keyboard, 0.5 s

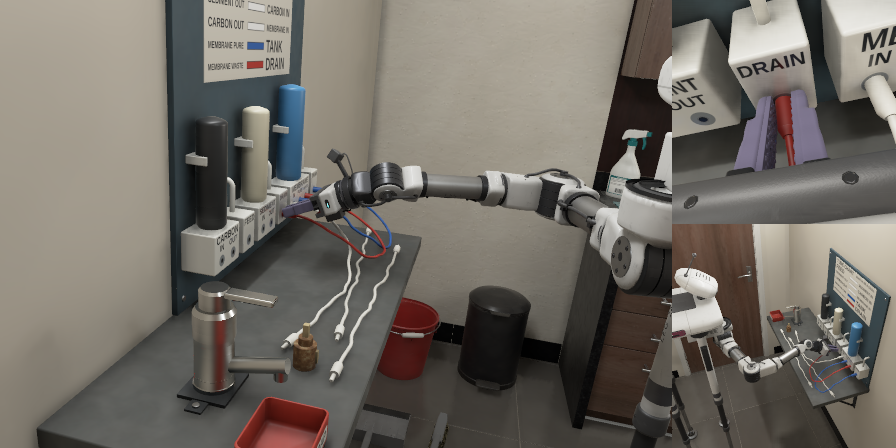R -74 357 1161, -88 41 24, 26 1 96, 13. Camera 466, 2 31 95, 100 -7 0

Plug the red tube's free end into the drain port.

> d3 w2 z12
